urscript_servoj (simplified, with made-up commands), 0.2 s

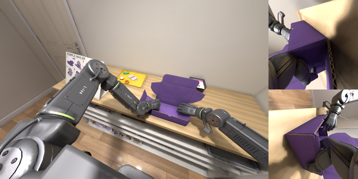R joints 51 53 -69 102 68 -33 -60, 564 -165 41, 64 -4 -76, 2 100 -4, 40, tips 12 14 104, 17 68 106, 4 66 105, -10 64 102, -23 65 92. L joints 94 22 -139 104 -24 -49 62, 569 35 39, 88 10 -46, -12 99 0, 0, tips 13 -31 91, 16 -42 92, 5 -38 52, -8 -36 47, -18 -35 43. Torso joints 754. Base. Camera 128 28 568, 67 26 -70, 37 -93 0
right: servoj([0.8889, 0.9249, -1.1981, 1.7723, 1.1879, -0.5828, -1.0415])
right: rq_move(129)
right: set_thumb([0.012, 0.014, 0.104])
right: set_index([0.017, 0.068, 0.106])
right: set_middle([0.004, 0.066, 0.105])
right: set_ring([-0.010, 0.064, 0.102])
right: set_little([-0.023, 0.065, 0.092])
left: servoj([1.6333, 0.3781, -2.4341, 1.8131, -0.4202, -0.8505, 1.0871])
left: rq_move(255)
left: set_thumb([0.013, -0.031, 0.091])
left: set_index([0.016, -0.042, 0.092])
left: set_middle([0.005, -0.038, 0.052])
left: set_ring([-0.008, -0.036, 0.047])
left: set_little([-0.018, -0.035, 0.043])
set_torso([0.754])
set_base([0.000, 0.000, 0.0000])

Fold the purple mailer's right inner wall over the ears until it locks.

right: servoj([0.8741, 0.9335, -1.1926, 1.7568, 1.2359, -0.5414, -1.0704])
right: rq_move(144)
right: set_thumb([0.012, 0.018, 0.104])
right: set_index([0.017, 0.066, 0.106])
right: set_ring([-0.010, 0.063, 0.102])
left: servoj([1.6146, 0.3746, -2.4360, 1.7976, -0.4422, -0.8654, 1.0875])
left: set_thumb([0.017, -0.051, 0.077])
left: set_index([0.021, -0.024, 0.075])
set_base([0.000, 0.000, -0.0001])
